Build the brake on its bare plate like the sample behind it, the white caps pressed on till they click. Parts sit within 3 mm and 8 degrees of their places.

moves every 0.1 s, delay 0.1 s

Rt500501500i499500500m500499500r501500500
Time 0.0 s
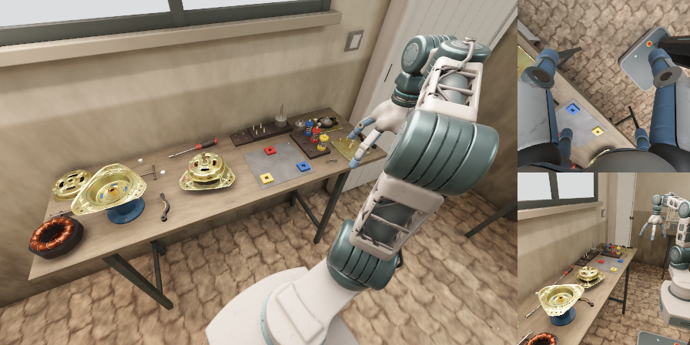C547 R587606367500600500413500450161t500407658i593500658m500593658r407500658e560550303

R493501499t500512500i488500500m500488500r512500500
R484502498501499500500e505499489
R476503498501498501500t500511499i489500499m500489499r511500499e513501482
R473504497501498501500t500511499i490500499m500490499r510500499e510500481
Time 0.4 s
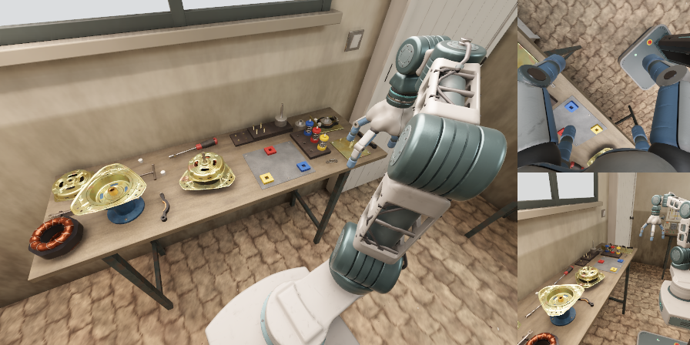C547 R583606366500600500414500450148t500417658i584500658m500584658r416500658e561549300

R471506498502498501500t500512500i489500500m500489500r511500500e501499483
R467508499503497502500t500512500i488500500m500488500r512500500e496499485
R458511499503495502500t500513500i488500500m500488500r512500500e493499486
R448514499504493503500t500512500i488500500m500488500r512500500
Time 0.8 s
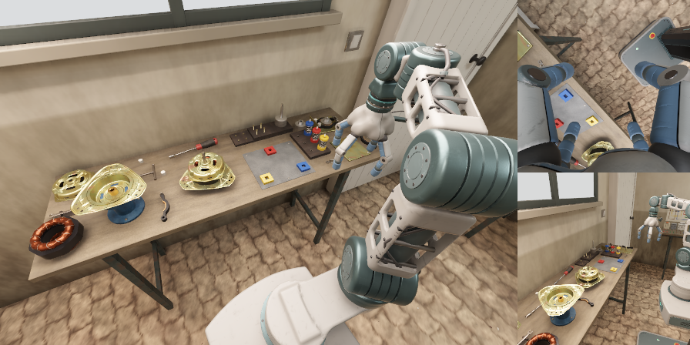C547 R569608366498600504416500446118t500433657i570500658m500570658r430500658e562549293

R441516500505492503500t500512500i488500500m500488500r512500500
R441516500506492503500t500512500i488500500m500488500r512500500
R442517499507491503500t500512500i488500500m500488500r512500500
R442517498507491504500t500512500i488500500m500488500r512500500
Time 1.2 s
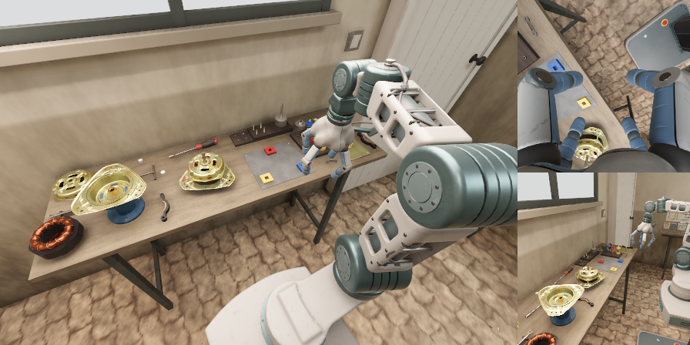C547 R547614365494599510422502438092t500447657i557500658m500557658r443500658e560549288

R442516496507491504500t500512500i488500500m500488500r512500500
R442516495508490503500t500512500i488500500m500488500r512500500
R442516493508490503500t500505500i487500500m500487500r513500500
R443516491508490503500t500505500i493500500m500493500r507500500
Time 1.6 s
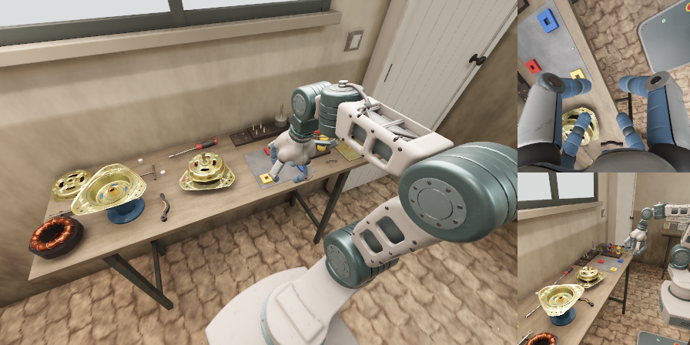C547 R519622364488597520433507427058t500464658i541500658m500541658r459500658e561550287

R443516490509490502500i494500500m500494500r506500500
R443516490509490502500t500503500i496500499m500496499r504500499
R443516489509490502500t500507497i489500496m500489496r511500496
R443516487509490502500t500503499i496500499m500495499r505500499e482496528
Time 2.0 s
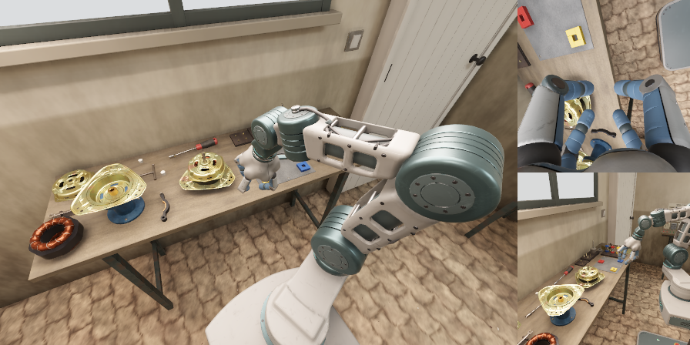C547 R494629360481593530444515419047t500467657i533500657m500533657r467500657e561551295

R443516486509490501500t500499501i501500501m500501501r499500501e472495527
R444517485509491501500e463496525
R444518486509491501500
R445519485509492501500t500499500
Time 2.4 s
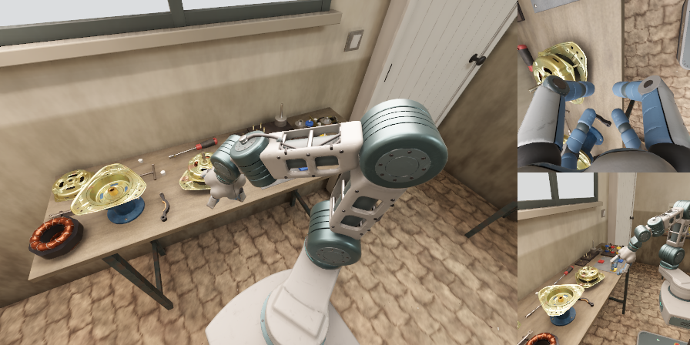C547 R469637354475589539455525414044t500468658i532500657m500531657r469500657e549549307

R445520485509493501500
R445521485508493500500
R446523484507493500500
R448525485507494500500
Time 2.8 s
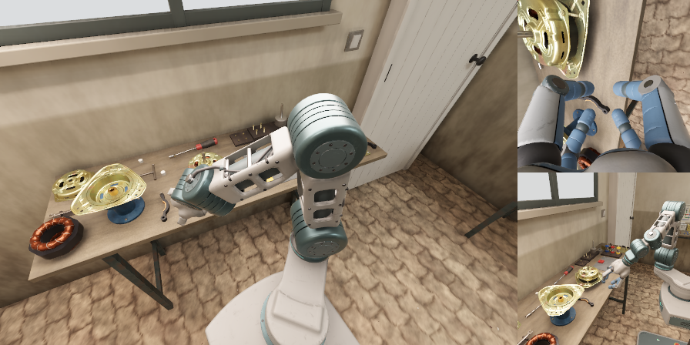C547 R446645347470583547465536414046t500467657i532500657m500532657r468500657e525550311

R453525488506495500500
R460524491504497500500
R472520495503498500500
R482515499
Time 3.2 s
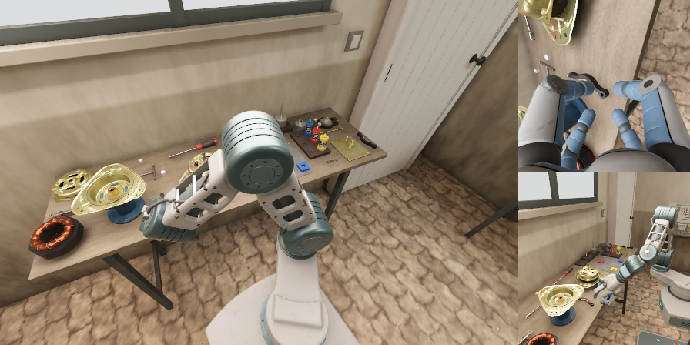C547 R427655342467579551471543415046t500467657i532500657m500532657r468500657e500555308

R492508501
R498503501
hold
hold
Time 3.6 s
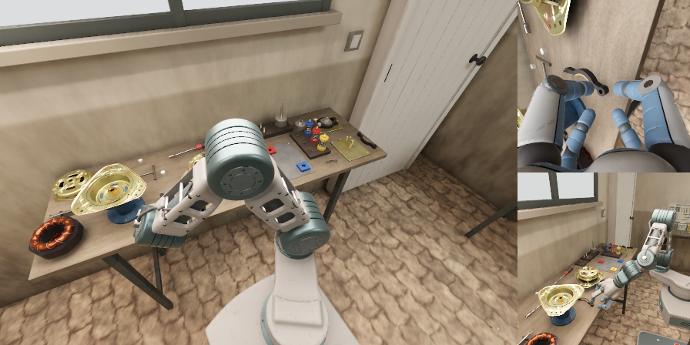C547 R423658342467579552471544415046t500467657i532500657m500532657r468500657e494558307

R497503506
R493506511
R490508514
R490508514
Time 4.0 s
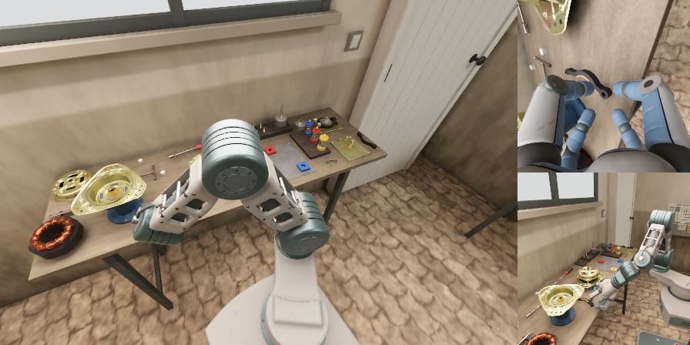C547 R421660345467579552471544415046t500467657i532500657m500532657r468500657e492559308

R491507513
R492506512500499501500
R494504508
R497503506
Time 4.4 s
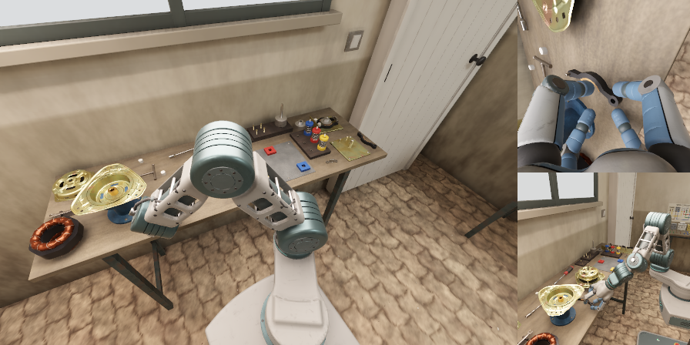C547 R417663350466579551471543415045t500467657i531500657m500531657r468500657e487561311

R498503504
hold
hold
Rt500506500i497500501m500496501r506500500
Rt500503499i500500501m500500501r502500499
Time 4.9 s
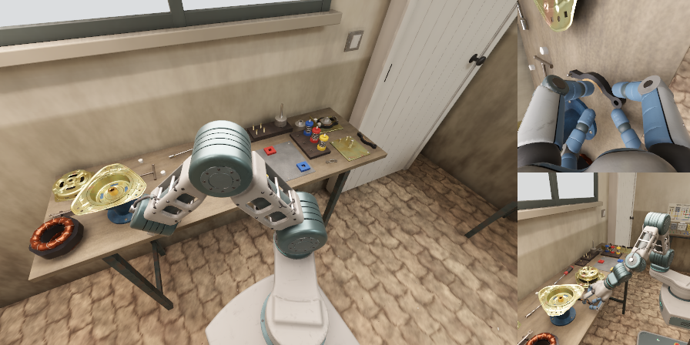C547 R416663351466579551471543414044t500468657i530500657m500530657r468500657e487561311

Rt500504498i495500498m500494498r507500497
Rt500508497i489500496m500489496r513500495
Rt500510497i486500494m500486494r515500494
Rt500507498r511500496
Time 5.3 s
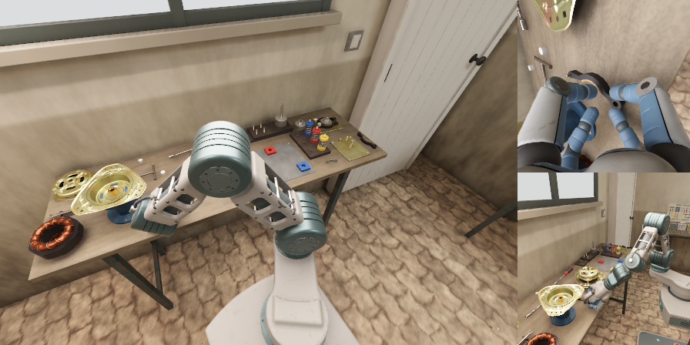C547 R416664351466579551471543414028t500476655i524500655m500523655r479500654e487562311

Ri490500496r505500498
hold
Rm500491496
hold
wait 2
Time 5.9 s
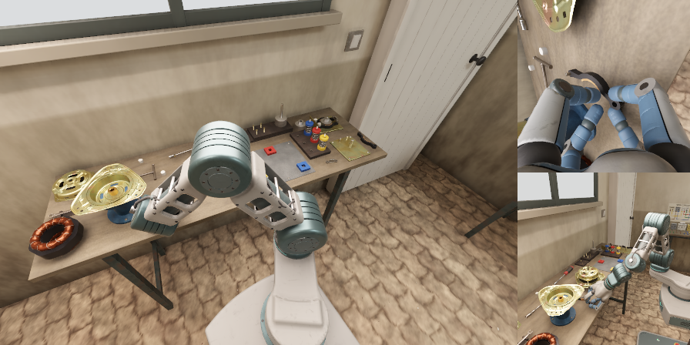C547 R416664351466579551471543415023t500481654i523500655m500523655r486500651e486562311

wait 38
R501500500
R504501498
R508501497
R512500496
R514500495
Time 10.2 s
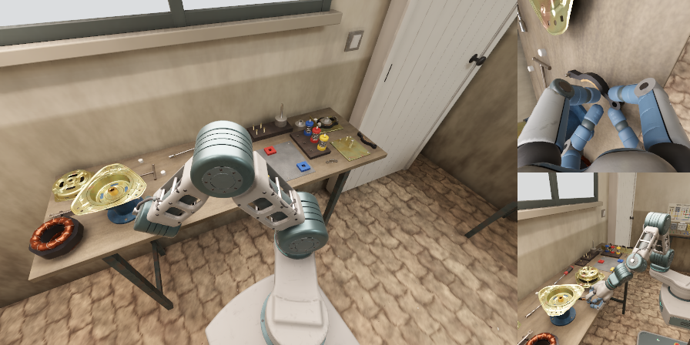C547 R419664351466579551471543415023t500481654i523500655m500523655r486500651e488561311

R515500494
R515500494
R513500496
R510501497
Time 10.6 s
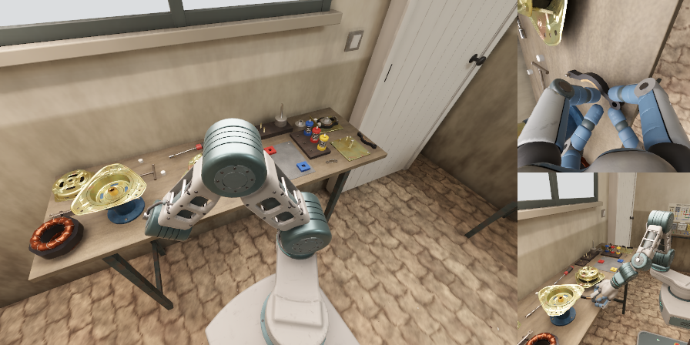C547 R425664348466579551471543415023t500481654i523500655m500523655r486500651e492559310

hold
hold
R500500500
hold
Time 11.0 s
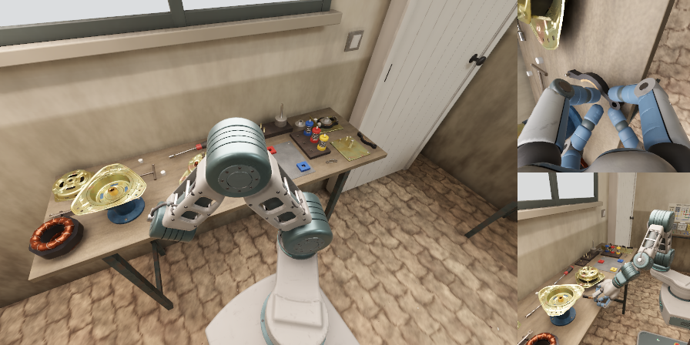C547 R427664348466579551471543415023t500481654i523500655m500523655r486500651e493559309

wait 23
Rt500499500i493500497m500493497r498500501
Rt500493502i500500499m500500499r491500504
Rt500487504i509500502m500509502r483500506
Rt500487503i511500502m500511502r482500505
Ri512500503m500512503
Ri512500503m500512503
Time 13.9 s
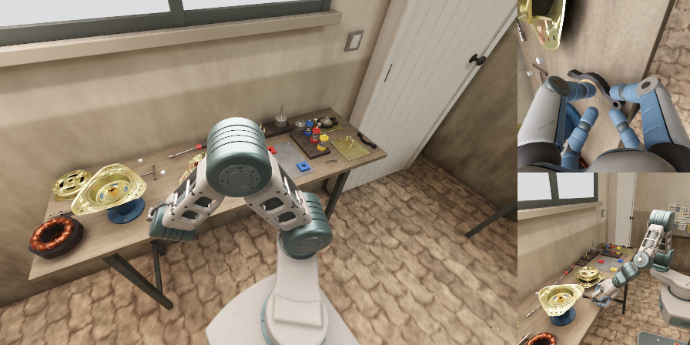C547 R427664348466579551471543415036t500471657i525500655m500526655r475500656e493559309

Ri512500503m500512503
Ri513500503m500513503
Ri513500503m500513503
R501504499500500499500i514500503m500513503
R501504499i514500503m500513503
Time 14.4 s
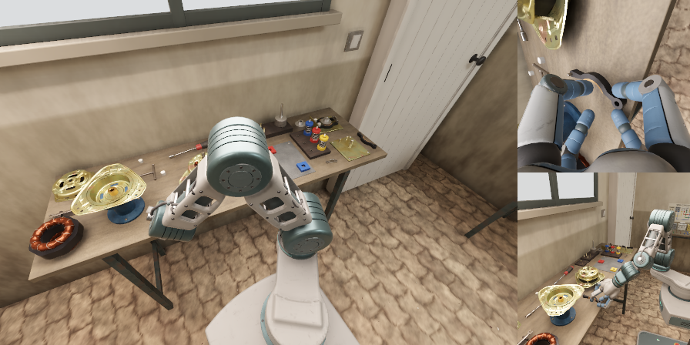C547 R427663348466579552471543415046t500466657i530500656m500531656r466500657e494559310

R501504499i514500503m500514503
R501502499i515500504m500514504
R501500499m500514504
R501495499i514500504
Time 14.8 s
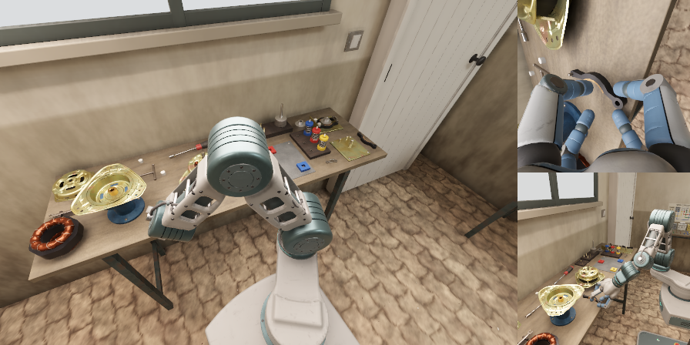C547 R427663348466579552471544415049t500466657i533500656m500533657r466500657e494558309

R501488500
R501484501496506502500i507500502
R503484504488516506500i495500499m500495499
R505489507482525508500i490500498m500491498
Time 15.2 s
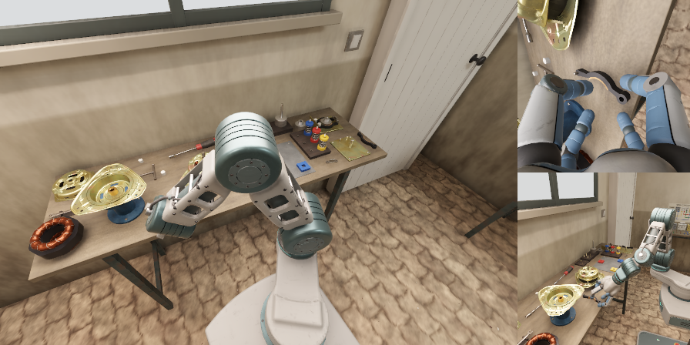C547 R427658348467580551468541415060t500466657i546500660m500545660r466500657e497556310

R505494508480530508500i490500497m500491497
R505497508480532507500m500494498
R505497507480533506500i497500499
R505497507481534505500e500504511
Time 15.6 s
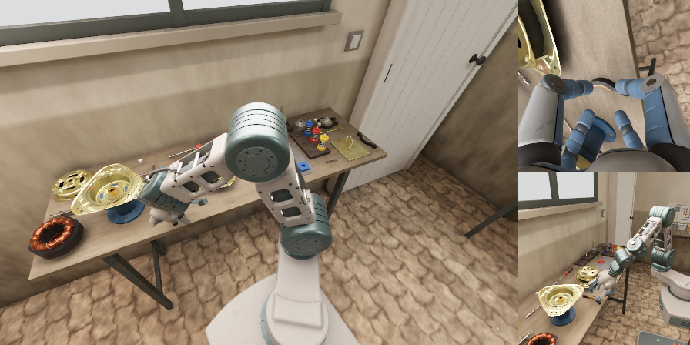C547 R430655350477589539431513429052t500466657i536500658m500536657r466500657e501555315

R505497507482535503500i499500500m500499500e497505512
R505498508483535502500e495507514
R504498508485535501500
R504498508486536499500
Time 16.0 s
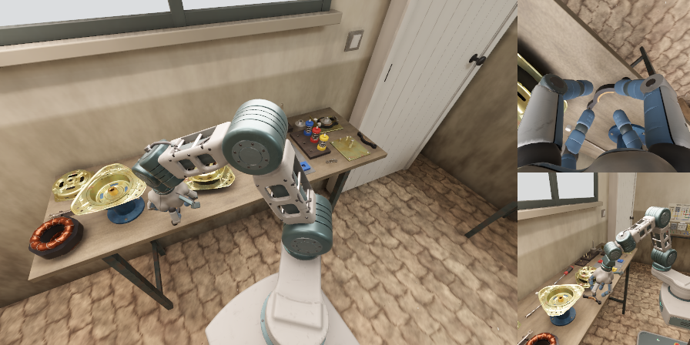C547 R432654353488597523404495472050t500466657i535500657m500535657r466500657e500557320

R502498509487536498500
R499498511488534496500
R495498511490530496500
R494499509494521497500
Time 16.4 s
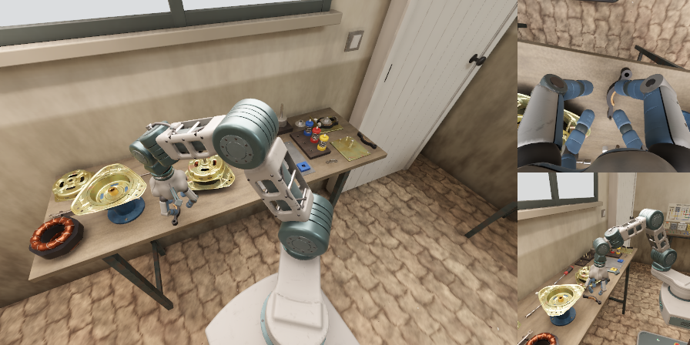C547 R433653356498600509402496519050t500466657i535500657m500534657r466500657e495560326

R497499504498510498500
hold
hold
hold
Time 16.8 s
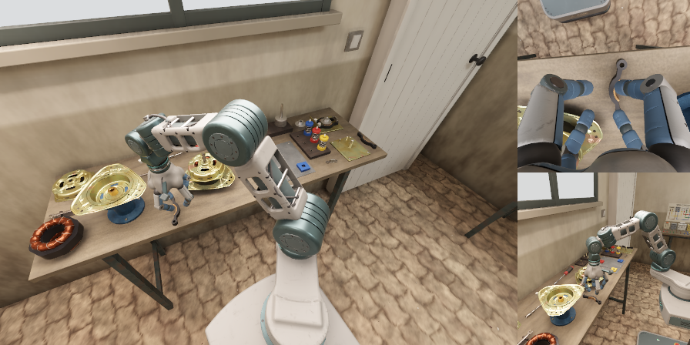C547 R432653358504600501410503544050t500466657i535500657m500534657r466500657e491562329

R495507500t500501499i497500499m500498499r503500499
R490514500t500505499i492500498m500493498r508500498
R488519499t500501500i498500499m500498499r502500499
R489520499t500504499i494500498m500494498r506500498
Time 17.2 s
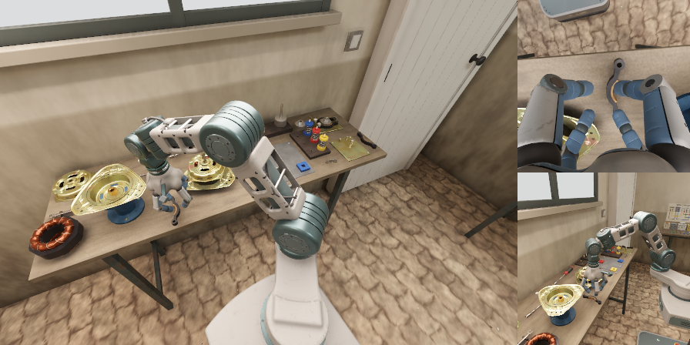C547 R430655358504600502410502544048t500466657i533500657m500534657r467500657e488563330

R493520499t500499501i500500501m500500501r500500501
R496519500t500503499i494500499m500495499r506500499
R499514500t500499501i501500501m500502501r499500501
R500509500t500504499i496500499m500496499r504500499
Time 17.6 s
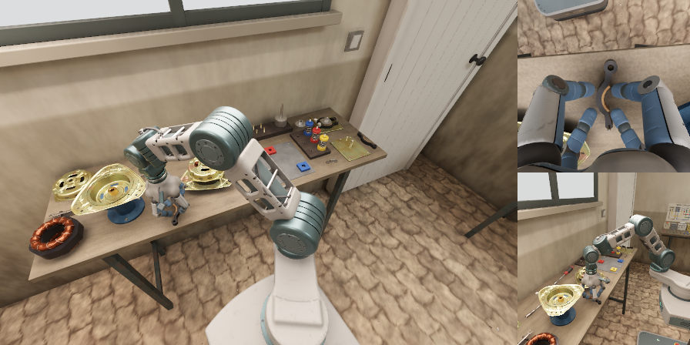C547 R426664358504600502410503544041t500469657i528500656m500529656r472500656e483567331

R500504500t500499501i504500502m500503502r495500502
Ri505500502m500503502
Ri506500502m500505502
R500503500499500500500i507500502m500505502
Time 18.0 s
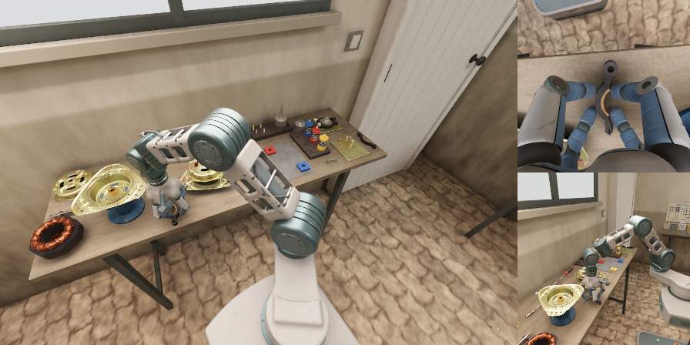C547 R426666358503600502410502544039t500470657i527500656m500528656r471500657e483568332

Ri507500502m500506502r499500500
Ri508500502m500507502
hold
Ri508500503m500508503
R500504499m500508503
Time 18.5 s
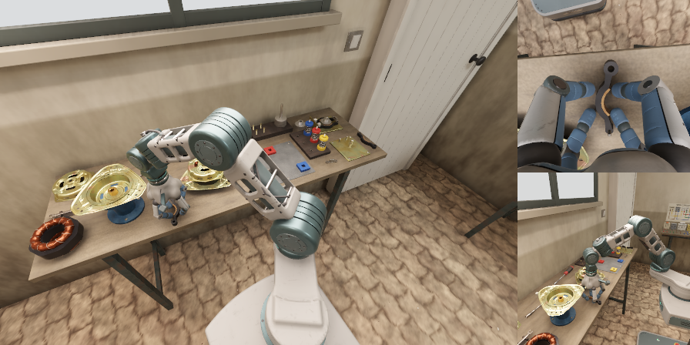C547 R426666358503600501410502544041t500469657i530500656m500529656r469500657e483568332

Rm500508503
Ri508500503m500509503
hold
Rm500509503
Rt500505500i499500502m500499502r506500500
Rt500511500i490500501m500490501r512500500
Rt500512500i489500500m500489500r512500500
Rt500505500i493500499m500494499r505500499
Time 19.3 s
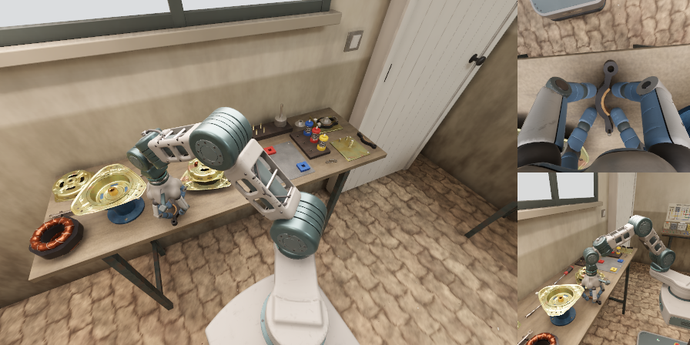C547 R426666358502600501410502544035t500474657i528500658m500528658r474500658e483567332

Rt500501498i494500497m500497497r505500496
R502506502501500499500t500504496i490500495m500494496r511500494
R502504501t500507496i487500494m500491495r514500493
R502500502m500493497r512500494
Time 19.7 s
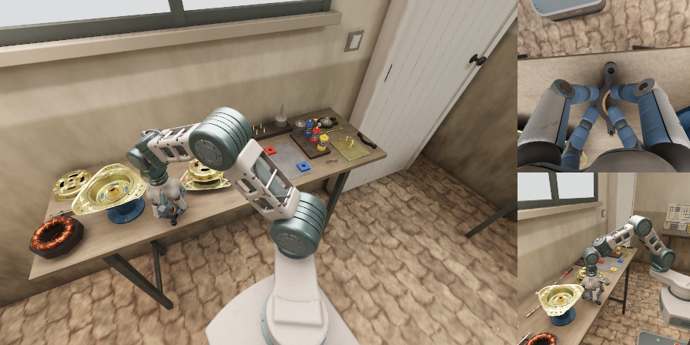C547 R426666357502600500410502543025t500478657i524500657m500521656r477500657e483567332

R501495501t500507497i493499497m500493497
R501489500i495499499r513499495
R502485500i496499499m499495498r513499494
R502489500i496499498m499496498r513499494
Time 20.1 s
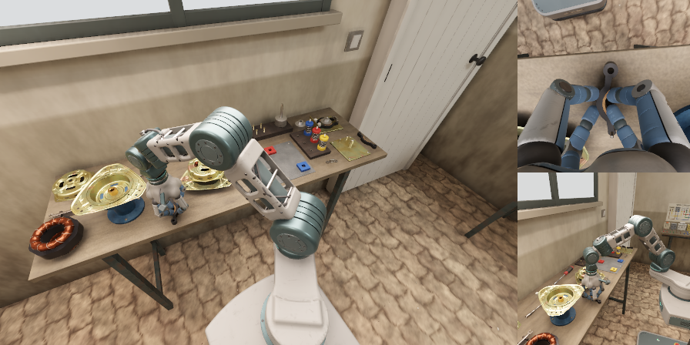C547 R426664358503600501410502543021t500478656i519500655m500518655r478500656e484567331

Ri496498498m499496498r513499494
Rt500508497i496498498m499496498r513498494
Ri496498499m498496499r513498494
R500499500i496498499m498496499r513498494
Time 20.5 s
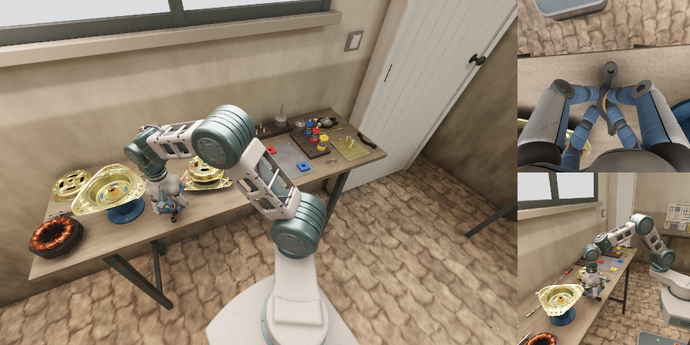C547 R427661358503600501410502543021t500478656i519500655m500519655r478500657e485565331

R503493500i496498498m498496498r514498493
R507487500i496497498m498495498r514498494
R512482499i496497498m497496498r514497493
R514478501t500508496i496497498m497496498r514497493
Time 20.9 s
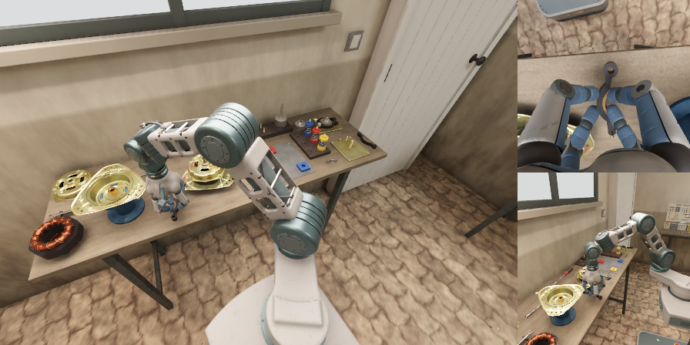C547 R429658358503600501410502543021t500478656i519500655m500519655r478500656e487564330

R514472506500501500500i497497498m497496498r514497493
R514466512500503500500i497497498m497496498r514497493
R522461519500506499500i497497499m497496499r514497494
R533461523500509499500i497497499m497497498r514497493
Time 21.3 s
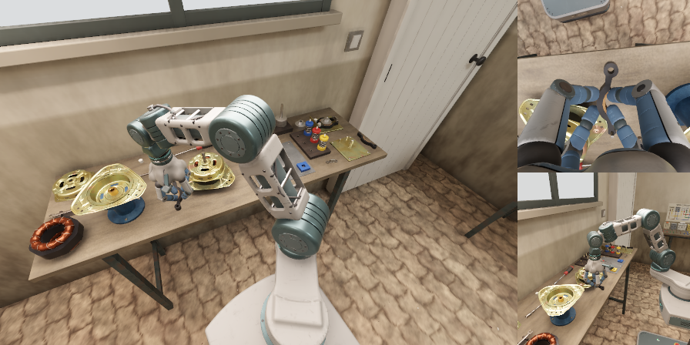C547 R435645361503600501411502546021t500479656i519500655m500519655r478500656e494560329

R545471524500512500500i497497499m497497498r514497493
R554483522500513500500i497497499m497497499r514497493e539494499
R558494521499514500500i497496499m496497499r514497493
R559501521499515500500i498496499m496497499r514497493
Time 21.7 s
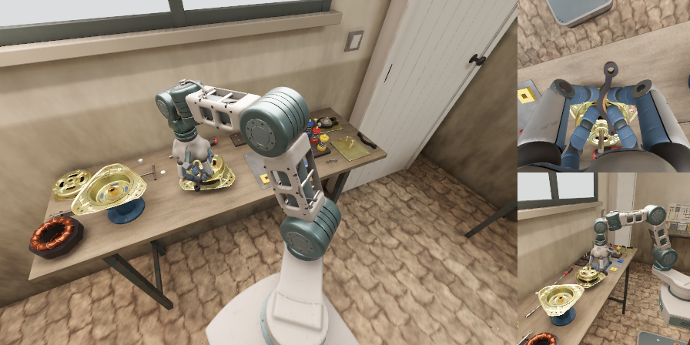C547 R455634371503600501421502561022t500479656i519500655m500519655r478500656e508555329

R557506523500515499500t499508496i498496499m496497499r514496493
R556508526500515499500t499508496i498496499m496497499r514496493
R556509526500514500500t499508496i498496499m496497499r514496493
R556509525500513500500i498496500m496497499r515496493
